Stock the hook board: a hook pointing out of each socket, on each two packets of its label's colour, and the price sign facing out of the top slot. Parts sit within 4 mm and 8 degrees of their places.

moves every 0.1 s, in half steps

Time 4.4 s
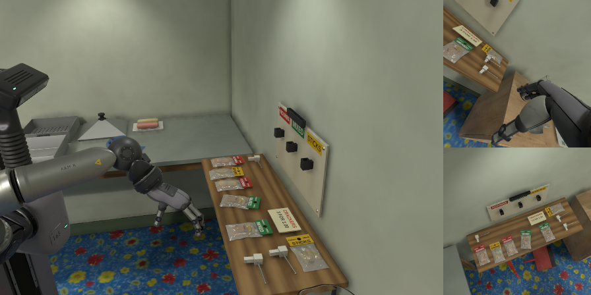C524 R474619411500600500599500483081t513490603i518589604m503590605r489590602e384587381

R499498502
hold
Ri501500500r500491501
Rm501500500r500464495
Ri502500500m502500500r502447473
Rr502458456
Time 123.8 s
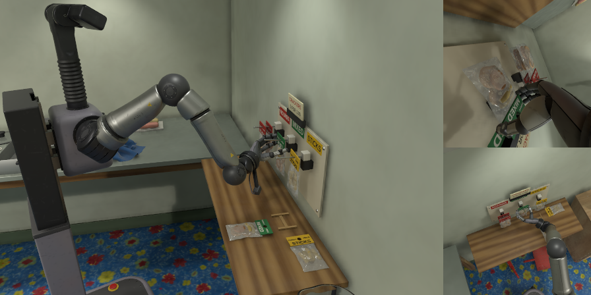C524 R544616508595477521479501598065t513502605i518578606m503579605r490577602e465563490

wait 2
R498500501
R497504503
R497506503499502498500
R499506504t499508500i500495500r500499500
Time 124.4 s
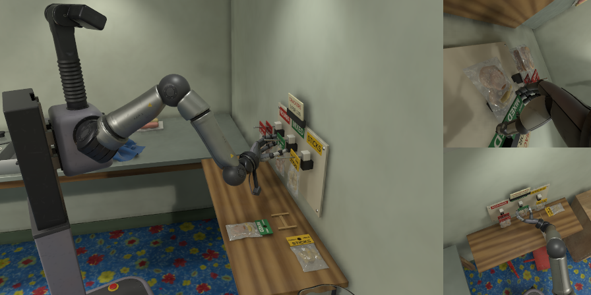C524 R544617508595477521479502598065t513502605i517578606m503579605r490577602e465564490

Rt500503500i500498500m500499500
R498502501t500499500i500501500m500501500r500501500
R498500501t500498500i500502500m500502500r500503500
Rt500497500i500503500m500504500r500504500
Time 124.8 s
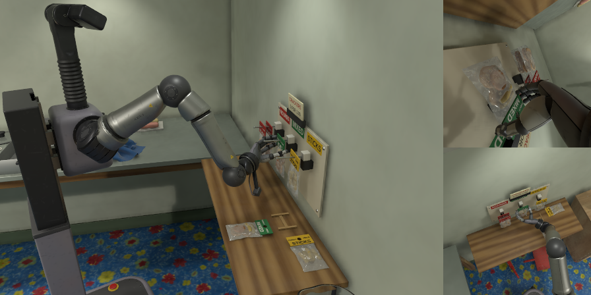C524 R544617508595476520480502598069t513499605i518580605m503580605r490578602e466564490

Rt500497501i500502501m500505500r500505500
Rt500495500i500505500m500505500r500507500
hold
Rt500497499
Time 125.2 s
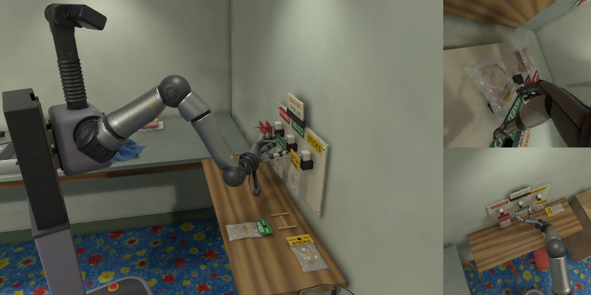C524 R544617509595476520480502598079t513494605i518585605m503586605r490586602e466565490

Ri500501500
hold
Rr499500500
hold
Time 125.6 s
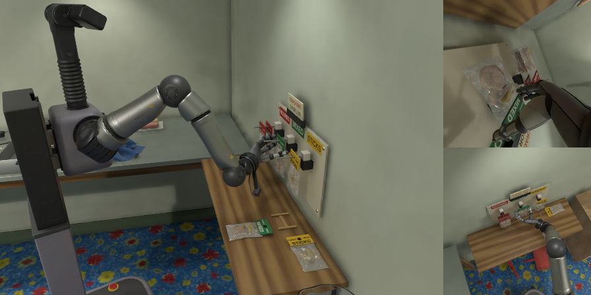C524 R544617509595476520480502598081t512492604i518586605m503586605r490587602e466565490

hold
hold
hold
hold
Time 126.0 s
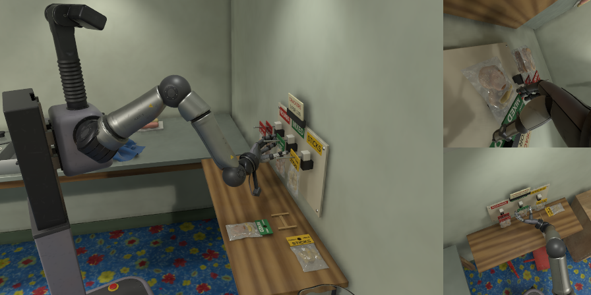C524 R544617509595476520480502598081t512492604i518586605m503586605r489586602e466564490

hold
hold
hold
hold
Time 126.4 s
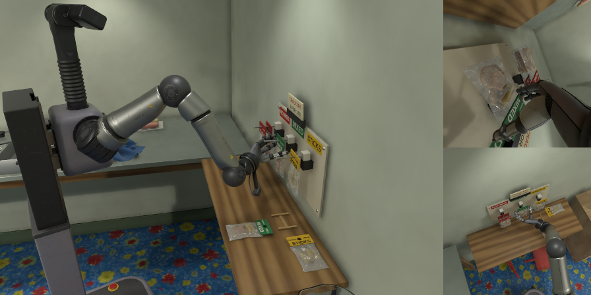C524 R544617509595476520480502598081t512492604i518586605m503586605r489586602e466564490

hold
R474504497t500501500i500499500m500499500r500499500e495492490
R449510489
R424518482499500504500
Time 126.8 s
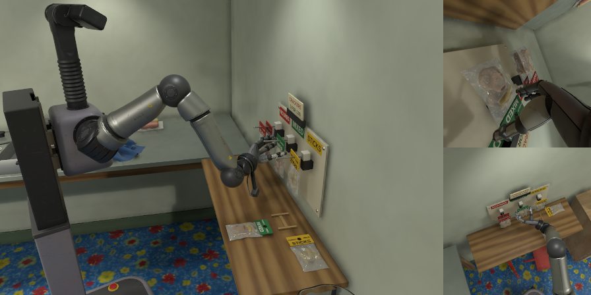C524 R543618508595476520480502598080t512493604i518584606m503586605r489586602e465564489

R415524475499500510500i500503499
R431530472495500524500
R453532468494500536500
R475534466492500543500
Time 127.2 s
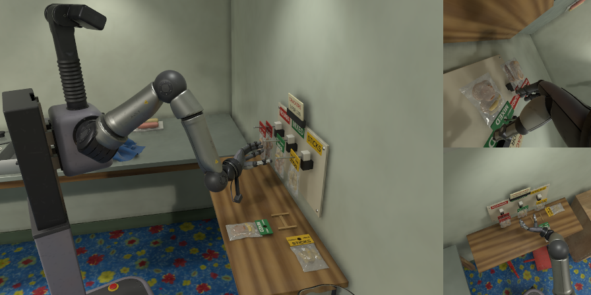C524 R531623504597486520480502598078t513494604i518583606m503585605r489586602e463560488

R485532465492500548500
R490534464492502550500
R492534464491502552500
R492534464491502552500
